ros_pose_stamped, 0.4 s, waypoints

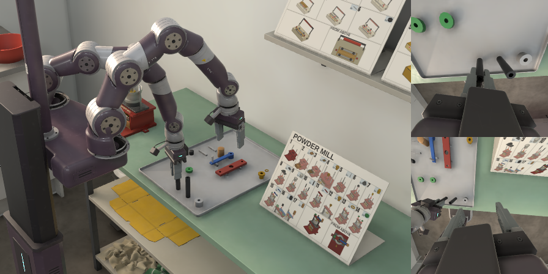R 469 -300 1143, 13 3 -99, 26 -96 0, 73. L 396 -84 918, 0 -1 -100, -26 -97 1, 17. Base. Camera -762 -1660 2276, 54 66 -52, 77 -64 0
right_pose: {position: {x: 0.4690, y: -0.3001, z: 1.1433}, orientation: {x: -0.989, y: -0.132, z: -0.064, w: 0.009}}
right_gripper: {position: 0.0728}
left_pose: {position: {x: 0.3963, y: -0.0843, z: 0.9181}, orientation: {x: 0.991, y: -0.132, z: 0.003, w: 0.005}}
left_gripper: {position: 0.0172}
base: {forward: 0.0000, left: 0.0000, turn_left: 0.000}

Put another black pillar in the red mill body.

right_pose: {position: {x: 0.4623, y: -0.2876, z: 1.1271}, orientation: {x: -0.989, y: -0.133, z: -0.065, w: 0.002}}
right_gripper: {position: 0.0333}
left_pose: {position: {x: 0.4006, y: -0.0693, z: 0.9773}, orientation: {x: 0.985, y: -0.174, z: 0.001, w: 0.004}}
left_gripper: {position: 0.0002}
base: {forward: 0.0000, left: -0.0002, turn_left: 0.000}
